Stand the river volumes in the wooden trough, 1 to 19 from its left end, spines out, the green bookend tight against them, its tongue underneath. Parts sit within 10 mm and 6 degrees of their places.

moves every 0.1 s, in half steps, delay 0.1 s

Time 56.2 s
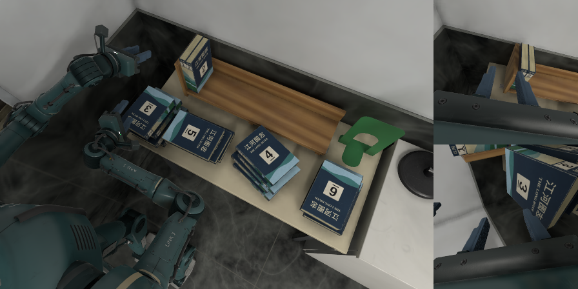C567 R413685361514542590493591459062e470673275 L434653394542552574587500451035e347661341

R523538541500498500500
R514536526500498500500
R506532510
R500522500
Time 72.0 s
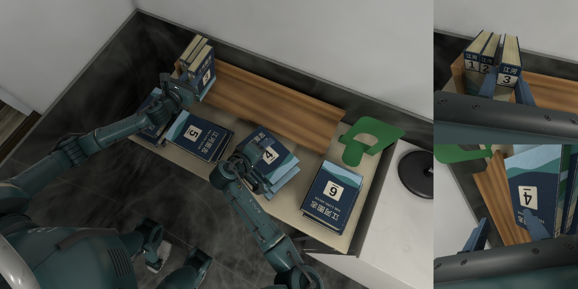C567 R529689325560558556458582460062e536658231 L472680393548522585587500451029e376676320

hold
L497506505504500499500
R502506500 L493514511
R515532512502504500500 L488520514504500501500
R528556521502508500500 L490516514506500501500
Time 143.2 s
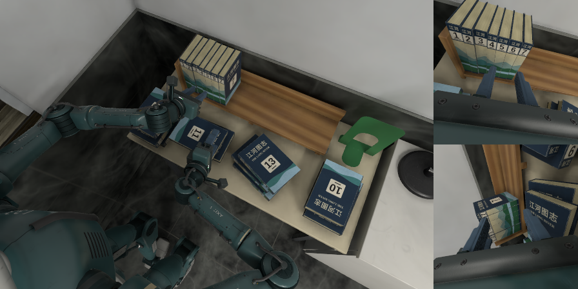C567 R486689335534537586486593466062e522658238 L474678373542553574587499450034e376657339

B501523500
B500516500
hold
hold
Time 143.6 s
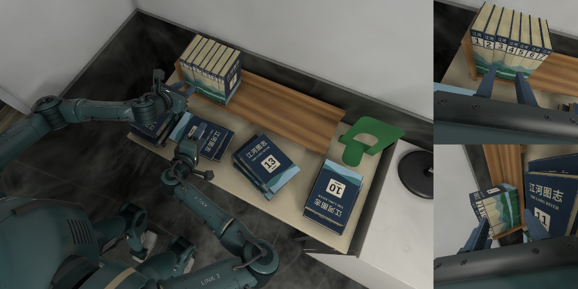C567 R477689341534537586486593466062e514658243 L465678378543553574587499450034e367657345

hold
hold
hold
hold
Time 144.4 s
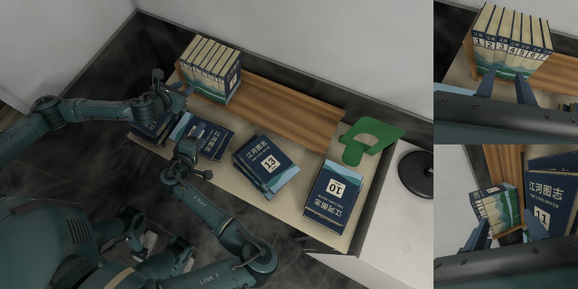C567 R473690343532537587486593465062e510660248 L463675382542552574587499451034e364654347

R403506540496490501500e451518570 L463444573
R406504538498490501500e450514568 L476462546
R406504538498490500500e447512563 L489484518
R406504538498488500500
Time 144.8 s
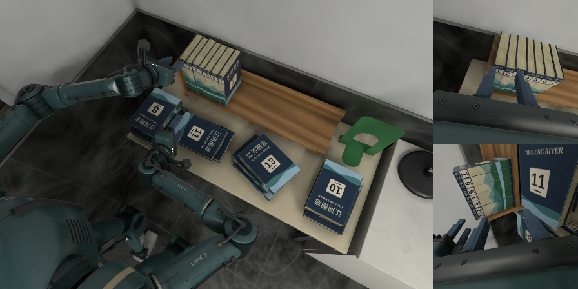C567 R453691351526540588489592462062e499664263 L457666394543553573587499450034e359649350

R406504538498490501500
R406504538498490501500
R406504538498490501500
R408504539498488501500e434498547
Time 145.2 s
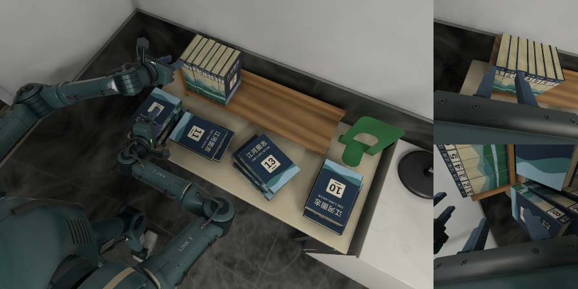C567 R435692358520541589491591460062e489666271 L457666394542553574587499450034e359649350

R413504536498490501500e435496543
R443502521498494500500
R478502507
hold
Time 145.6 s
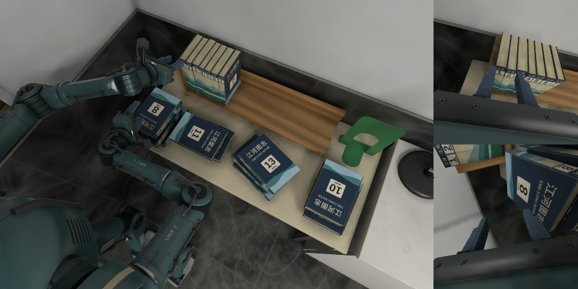C567 R418693365515542589493591458062e476666279 L457666394542553574587499450034e359649350

hold
R513530516500494500500
R521556530500490500500
R521558524
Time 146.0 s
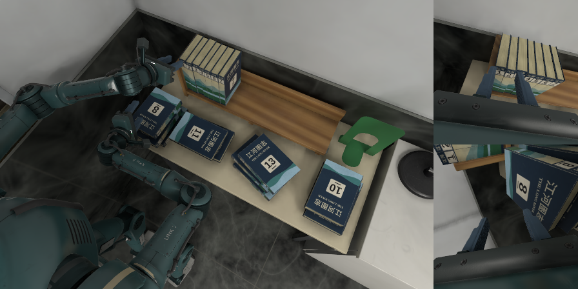C567 R420696367512543590494590458062e477667278 L457666394542553574587499450034e359649350

R506540508
R498522500 L500500500
hold
R498508500500498502500
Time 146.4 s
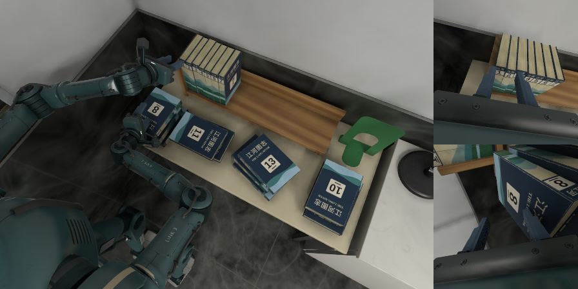C567 R422703369511542590495591458061e476668277 L457666394542553574587499450034e359649350

hold
hold
R484510475
R469510451e496512491
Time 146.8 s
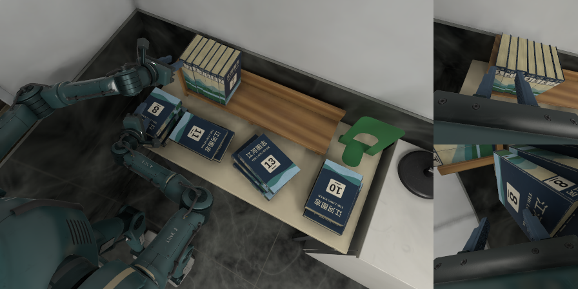C567 R422702369510541590495591459061e477668277 L457666394542553574587499450034e359649350

R463510435498500500500
R466506440
R475490459
R483474477
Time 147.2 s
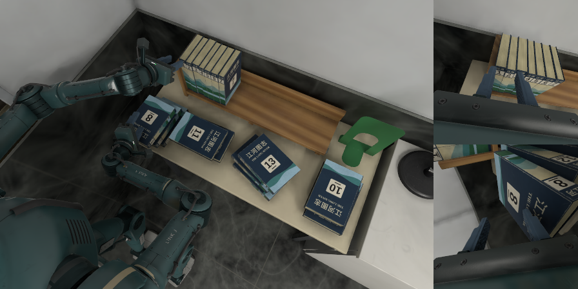C567 R415702357510541591495591459061e476672274 L457666394542553574587499450034e359649350

R471470474
R450484454
R437494441e462516503
R440496444
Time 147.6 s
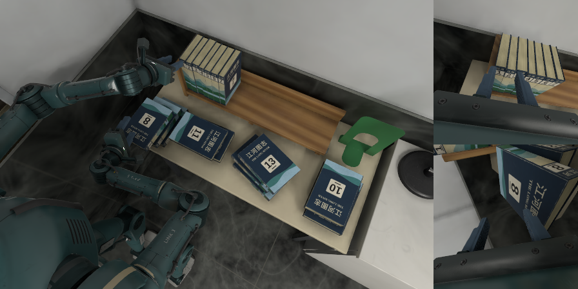C567 R409698351510542590495591458062e473673275 L457666394542553574587499450034e359649350

R461498465
hold
R500500500
hold
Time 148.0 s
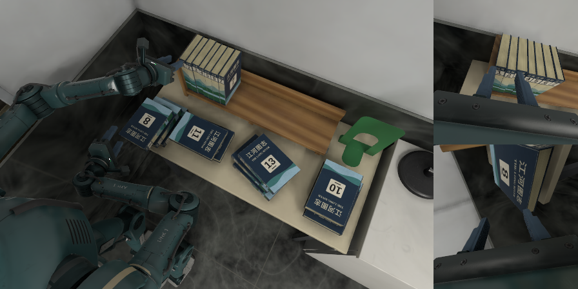C567 R400697344510542590495591458062e467675275 L457666394542553574587499450034e359649350

R500502500502500500500
R500520500513500499500
R499540498523500498500
R499548496530500497500
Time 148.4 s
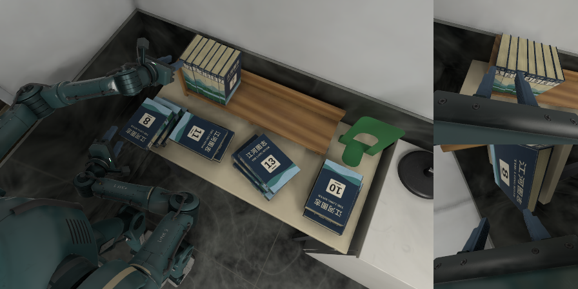C567 R400699344510539592495592461062e467676275 L457666394542553574587499450034e359649350

R500548494530498497500
R500548494530498495500
R499544498528498497500
R499528512519498499500
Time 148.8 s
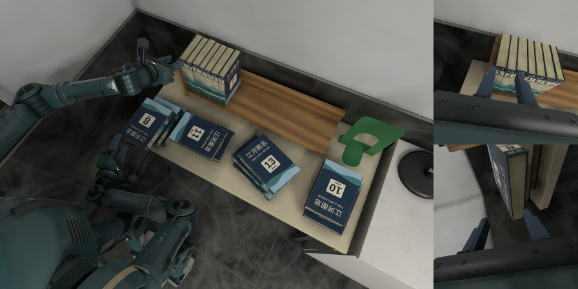C567 R400710342510516598498599484062e464682269 L457666394542553574587499450034e359649350

R503510530e488494514
R504502540
R504502542
R504500542
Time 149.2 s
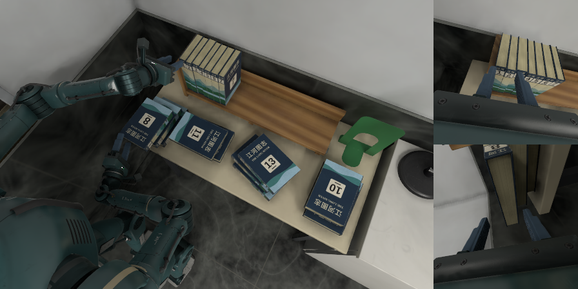C567 R401713349510510599499599490062e461680272 L457666394542553574587499450034e359649350

R505500538
R504500524
hold
R500500500
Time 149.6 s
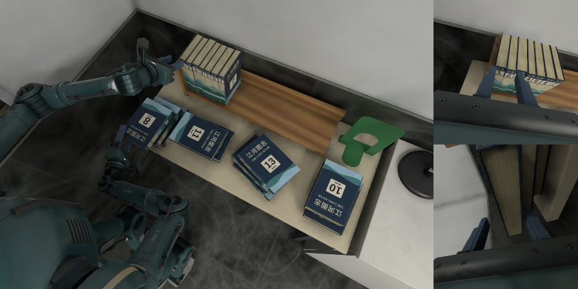C567 R401713355510511599498599490062e460679273 L457666394542553574587499450034e359649350

R500500500500500500460
R500500500500500500460
R500500500500500500460
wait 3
R500500500500500500460
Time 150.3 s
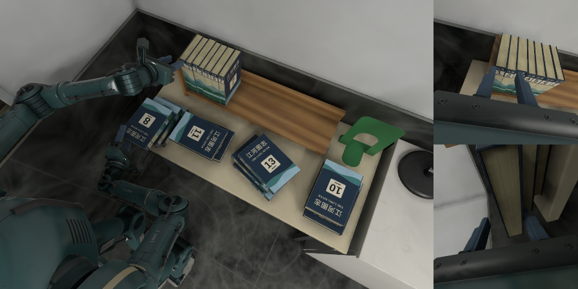C567 R401713355510511599498599489050e460679273 L457666394542553574587499450034e359649350

R500500500500500500460
R500498500500500500460
hold
hold
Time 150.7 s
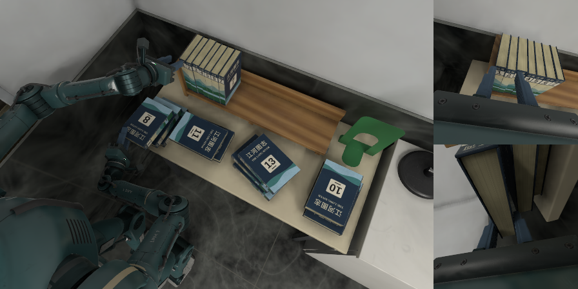C567 R401712355510510599498600490027e460679273 L457666394542553574587499450034e359649350

hold
hold
hold
R504478507
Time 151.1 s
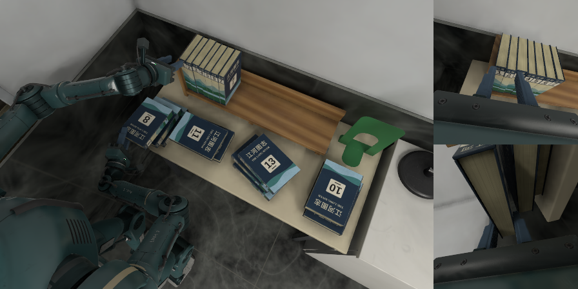C567 R401713355509509599498600491027e460679273 L457666394542553574587499450034e359649350

R510454517498502500500
R526440544509500498500e521470524
R544440556519500499500e523468522 L500498500500500500527
R568440532516502510500e554474505 L505494505
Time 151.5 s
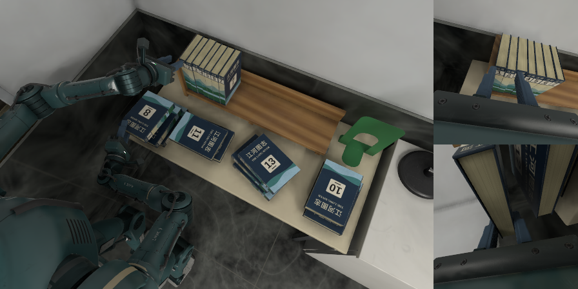C567 R405705361510508599498600493027e463676276 L457666394542553574587499450035e359649350

R583442488508504525500e585482480 L511488513
R592442463504504532500e600484465 L515484516
R592440463505502530500e597480459 L515484516
R592440463505502530500e595478452 L513486516
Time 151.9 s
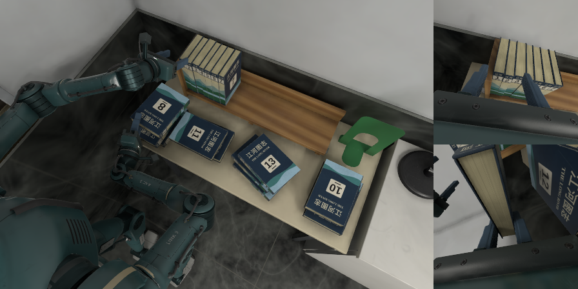C567 R422693359511506599479598497027e478672273 L459664397542553574587499450061e361648350

R592442463505502530500e588474446 L512484517
R594440464504504532500e583472441 L513484516
R594440464502504532500e578468435 L511486513502500499500
R589440467503504530500e572464436 L505490505507498498500
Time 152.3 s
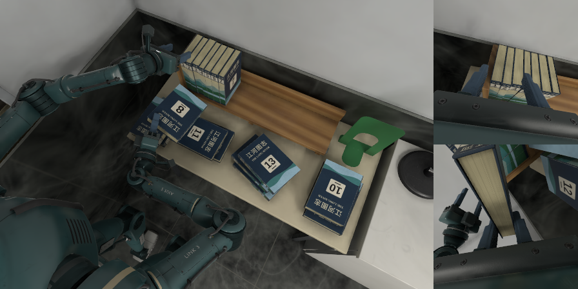C567 R441681351511508599456590497027e497666262 L462660401542553574587499450061e365645350

R586438470505504528500e564460436 L495494495514494495500
R581436475505502528500e555456438 L481504477523490491500
R575434480504502526500 L467512461532486487500
R572432483502502523500 L454520445541484484500
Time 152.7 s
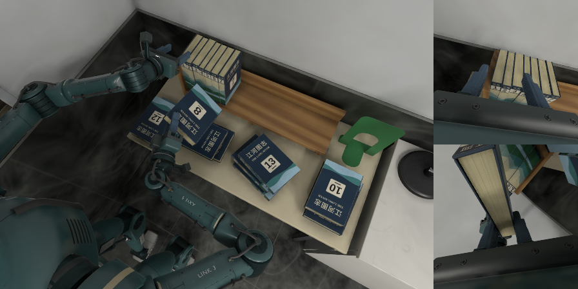C567 R461667345511511599435576499027e514655245 L459661397540538583590501456061e362650349

R567432486502504523500 L447522433548482481500
R558430492504504526500 L447522423551480480500
R542432498504504526500e521460474 L453518416551480480500
R516432508504502526500e510466501 L465514411551480480500
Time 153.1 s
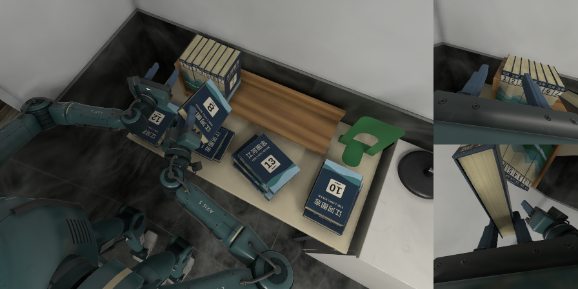C567 R472654343511513599421562500027e520646237 L448665382531502595595501469061e357662344

R489436520503502528500e499480529 L476510407548480481500
R456438534505502530500e483494566 L490504401548480481500e552552451
R433442545505504530500e471500592 L499498397548480481500e556564434
R419442550503502530500 L506496394548480481500e556570417
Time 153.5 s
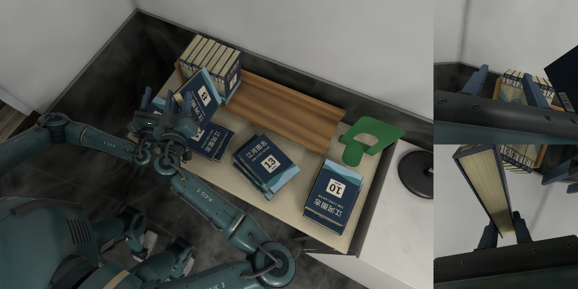C567 R466641350510514598410543503027e517643248 L445665362516466593598496482061e366673334

R415442551502502532500 L509496393548480481500e554564408
R416444547502502532500 L508494395546482483500e553550412
R421448544503502530500 L508490405543484484500e548534423
R440458534505502522500 L503474447532488487500e530516454
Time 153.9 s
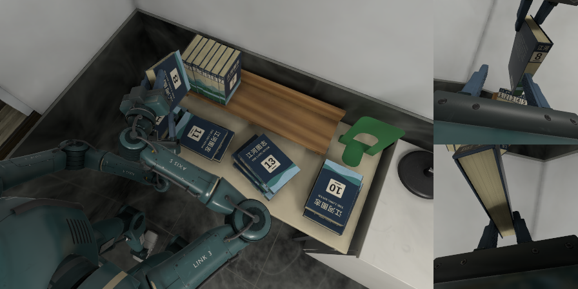C567 R448630360508517598402522504027e506642269 L447664341498438578599488493061e377684316

R461474523503500513500 L501460490520492493500e512502485
R483486510502500507500 L498468508511496497500e502498500
hold
R500498498 L500498500
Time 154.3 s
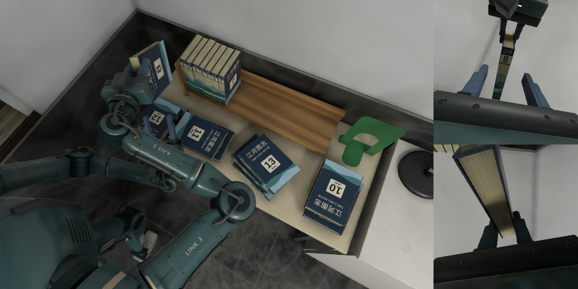C567 R443627363507517598401515505027e501641274 L447659340493430571599484495061e378684314

R500498498502500499500
L499496504
R500498500502500499500 L497478520e489504503
L493458537498502500500e479510503
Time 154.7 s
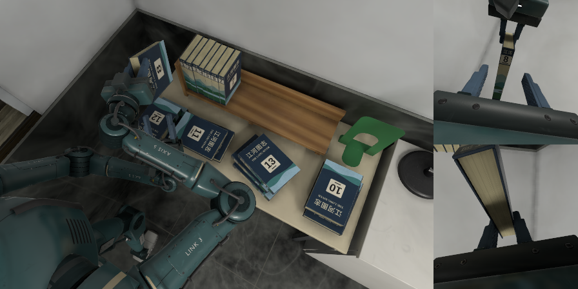C567 R443627363507516598401515505027e501641274 L447657342493430571599484495061e377685315

L493454544e479508503
L494456542
L496460540
L497462538
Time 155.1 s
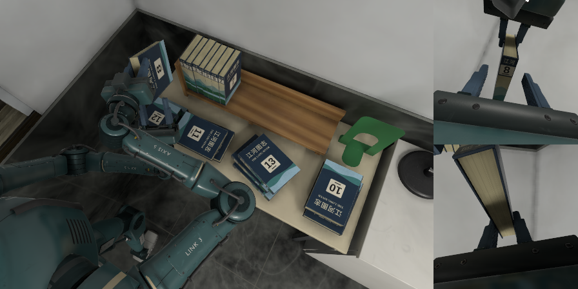C567 R443627363507516598401515505027e501641274 L446647350493431572599484494061e374684317

L496478524
hold
hold
L500500498498500500460
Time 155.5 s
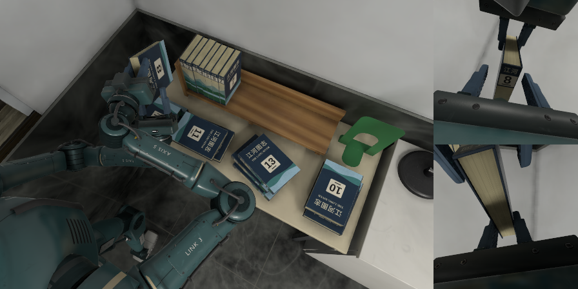C567 R443627363507516598401515505027e501641274 L445645354493431572599484494061e374683319

L500500498498500500460
L500500500500500500460
L500500500500500500460
L500500500500500500460
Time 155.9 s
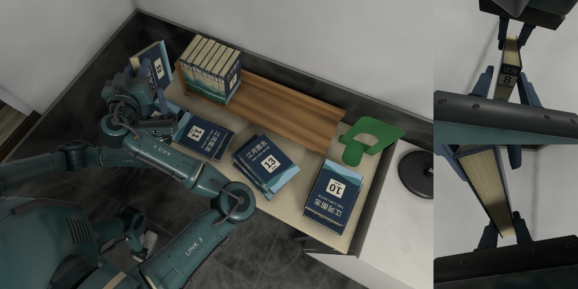C567 R443627363507516598401515505027e501641274 L445645354493431572599484494034e374683319

L500500498500500500466
hold
hold
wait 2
R500498500500500498512
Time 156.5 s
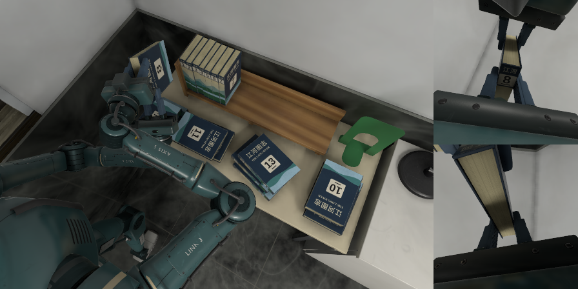C567 R443627363507516598401515505027e501641274 L445645354493431572599484494026e374683319

hold
R500502500500500500500
hold
R497496487500500500523
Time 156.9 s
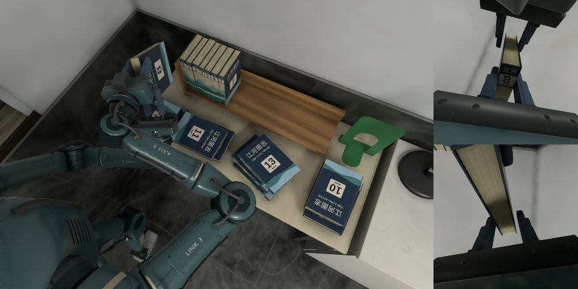C567 R443627363507516598401515505039e501641274 L445645353493432573599484494026e374684319

R495482464
R493472447
R492468442
R493476455
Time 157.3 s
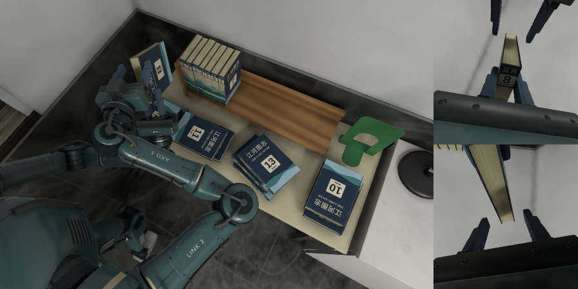C567 R442622354507516598401516505062e503640273 L445645353493432573599484494026e374684319

R496488476
hold
hold
hold
B500497500
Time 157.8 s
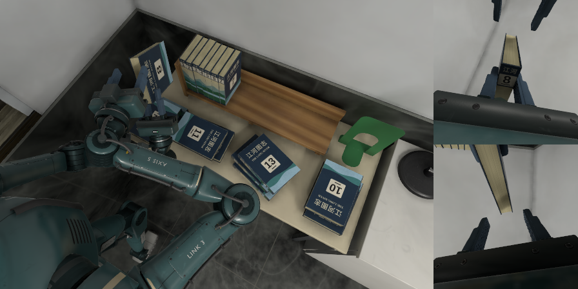C567 R442620351507516598401516505062e503639273 L445645353493432573599484494026e374684319

B500493500
B500488500
B500483500
B500479500
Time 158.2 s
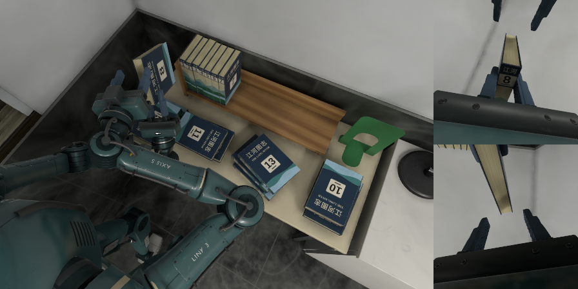C567 R445620349507516598401516505062e507639271 L449645351493432573599484494026e378684316

B500475500
B500471500
B500467500
B500465500
